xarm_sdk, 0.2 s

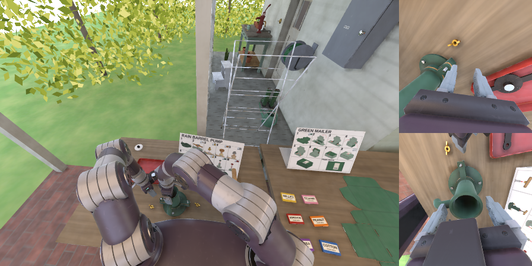R 315 186 173, -1 -1 -100, 100 -1 -1, 94. L 346 324 78, -6 -21 -98, 75 63 -18, 40. Base. Camera 23 10 955, 69 6 -72, 9 -100 0
right.set_servo_cartesian([314.9, 185.5, 172.6, -179.7, 0.5, 89.6])
right.set_gripper_position(847)
left.set_servo_cartesian([345.6, 324.3, 77.9, -169.5, 6.7, 131.2])
left.set_gripper_position(359)
base.move(0.0, 0.0, 0.0)

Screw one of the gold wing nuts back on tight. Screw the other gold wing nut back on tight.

right.set_servo_cartesian([314.5, 185.2, 172.5, -179.6, 0.5, 89.6])
right.set_gripper_position(850)
left.set_servo_cartesian([329.9, 323.7, 83.8, -167.2, 1.3, 157.1])
base.move(0.1, 0.0, 0.0)
